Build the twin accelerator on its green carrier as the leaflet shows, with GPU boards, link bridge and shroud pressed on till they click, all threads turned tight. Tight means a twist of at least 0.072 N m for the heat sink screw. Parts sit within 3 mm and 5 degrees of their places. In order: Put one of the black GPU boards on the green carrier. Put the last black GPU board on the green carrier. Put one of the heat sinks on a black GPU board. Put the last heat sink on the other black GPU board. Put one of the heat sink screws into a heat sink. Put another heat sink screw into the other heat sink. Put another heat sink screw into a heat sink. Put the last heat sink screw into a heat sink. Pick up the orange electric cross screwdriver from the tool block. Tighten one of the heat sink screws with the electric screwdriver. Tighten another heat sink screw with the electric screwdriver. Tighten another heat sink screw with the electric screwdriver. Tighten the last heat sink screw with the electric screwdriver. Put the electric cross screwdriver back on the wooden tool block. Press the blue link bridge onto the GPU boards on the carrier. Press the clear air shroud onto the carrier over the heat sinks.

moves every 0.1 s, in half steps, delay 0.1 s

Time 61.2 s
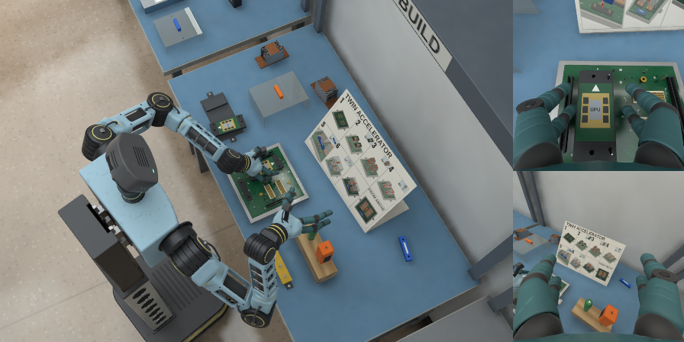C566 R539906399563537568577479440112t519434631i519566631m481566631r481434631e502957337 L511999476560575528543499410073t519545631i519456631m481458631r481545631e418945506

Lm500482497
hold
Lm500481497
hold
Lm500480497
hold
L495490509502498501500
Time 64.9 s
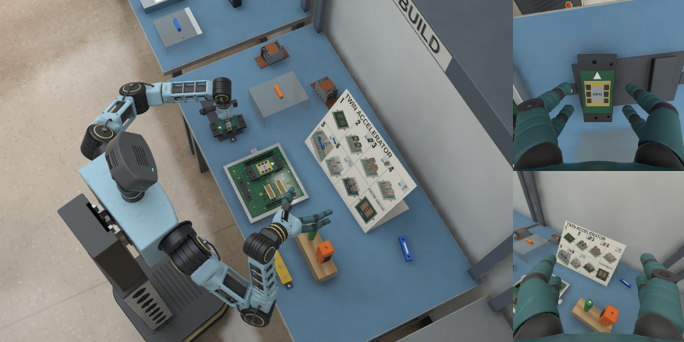C566 R539906400563537568577479440112t519434631i519566631m481566631r481434631e502957337 L472999522500600499469501595073t519545631i519455631m481454631r481545631e395949516

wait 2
L503510499500498500500
L509524499502496501500i500501500r500499500
L509538499t500496500i500507500m500507500r500493500
L505544498t500498500i500501500m500503500r500498500
L499534497t500494500i500509500m500508500r500492500
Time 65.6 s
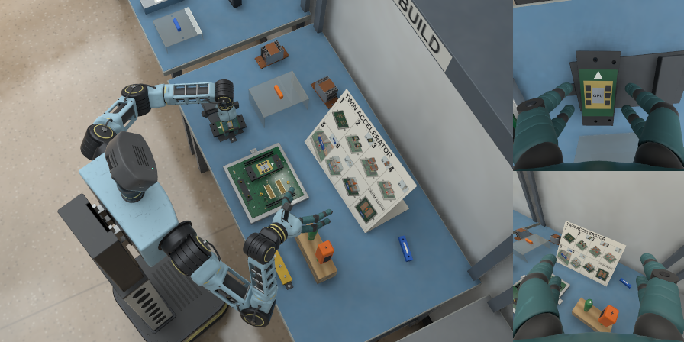C566 R539906400563537568577479440112t519434631i519566631m481566631r481434631e502957337 L473999522500600500467500594069t519543631i519458631m481457631r481542631e397950515

Lt500501500i500498500m500499500r500502500
hold
Lt500495500i500505500m500505500r500495500
Lt500489500i500505500m500510500r500494500
Lt500497500m500505500r500495500
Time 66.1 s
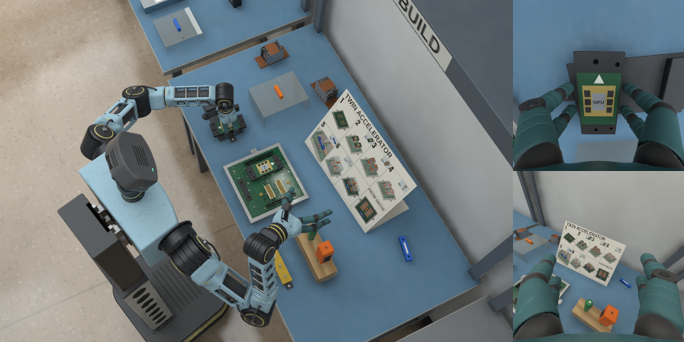C566 R539906400563537568577479440112t519434631i519566631m481566631r481434631e502957337 L473999522500600500467500594059t519537631i519462631m481463631r481538631e397951514

Lt500486498i500523496m500522496r500477496
Lt500474493i500541486m500540486r500459486
Lt500465487i500551475m500550475r500449475
Lt500468489i500547478m500547478r500453478
Lt500472491i500543482m500543482r500457482
Lt500475493i500540485m500540485r500461485
Lt500477494i500538486m500537486r500463487
Lt500478495i500536488m500535488r500465488
Lt500479495i500535489r500466489
Lt500480495m500534489r500467489
L498490499500502500500i500534489m500533489
L498476495500504500500
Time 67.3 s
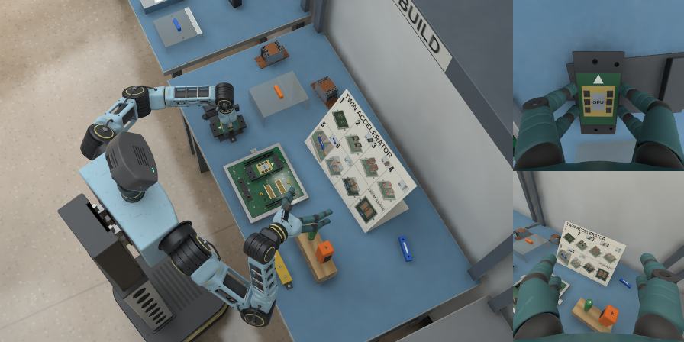C566 R539906400563537568577479440112t519434631i519566631m481566631r481434631e502957337 L473999522500600500467500594052t519534630i519466631m481466631r481534631e397951514

L498452484500516500500
L496430466500532500500
L496408445500552500500
L494392427500570500500
L495384419500580500500
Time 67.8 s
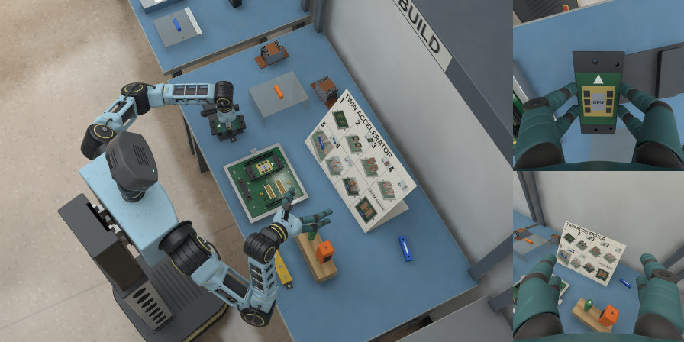C566 R539906400563537568577479440112t519434631i519566631m481566631r481434631e502957337 L473997516500600500487500599052t519534630i519466631m481466631r481534631e396947516

L496384417499582502500e522448515
L494400427499572502500e523436518
L494422444499556502500e520438516
L495450464497536501500e513452511
Le506472507
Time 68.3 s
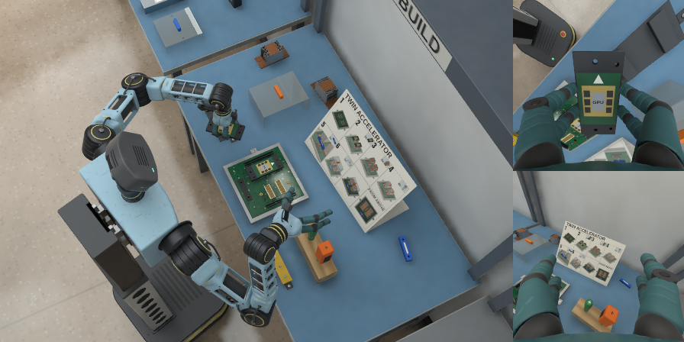C566 R539906400563537568577479440112t519434631i519566631m481566631r481434631e502957337 L473977501501600501536499593052t519534630i519466631m481466631r481534631e400937519

hold
hold
L496496499
hold
hold
B506498500
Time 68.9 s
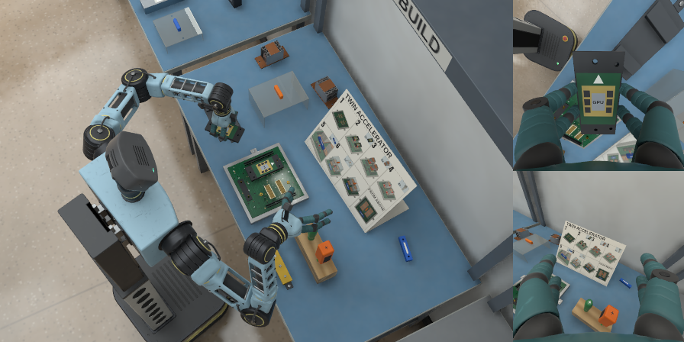C566 R539906400563537568577479440112t519434631i519566631m481566631r481434631e502957337 L473975500500600500541500591052t519534630i519466631m481466631r481534631e400935520

B516496500
B527493500
B536490500
B544488500
B550487500
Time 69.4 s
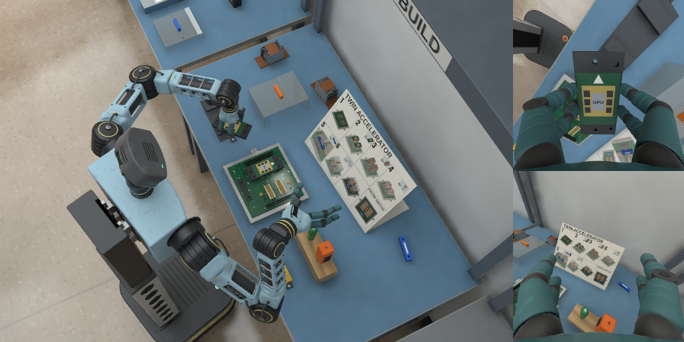C566 R550905405564537568577479440112t519434631i519566631m481566631r481434631e516957344 L484974505500600500541500591052t519534630i519466631m481466631r481534631e414935526

B553486500
B553486500
B551486500
B546487500
B539489500
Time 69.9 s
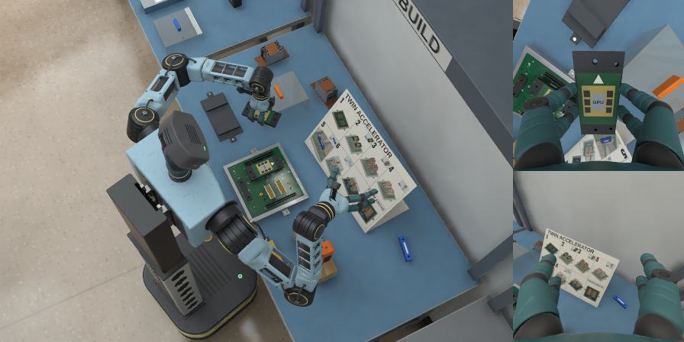C566 R577906417563537568577479440112t519434631i519566631m481566631r481434631e542957356 L510975518500600500541500591052t519534630i519466631m481466631r481534631e440935538

L494496498 B531492500
B521495500
hold
hold
hold
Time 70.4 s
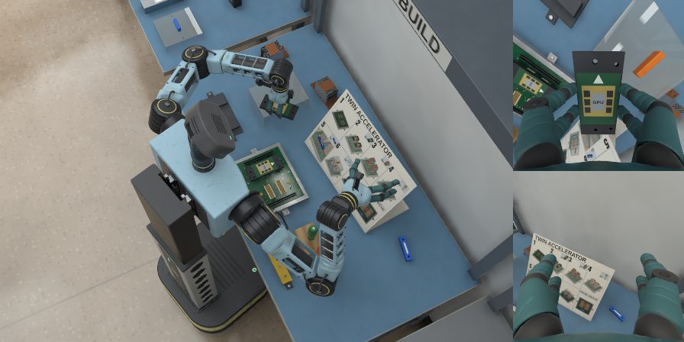C566 R588906423563537568577479440112t519434631i519566631m481566631r481434631e551957360 L522975523500600499541501591052t519534630i519466631m481466631r481534631e448935543

hold
hold
hold
hold
hold
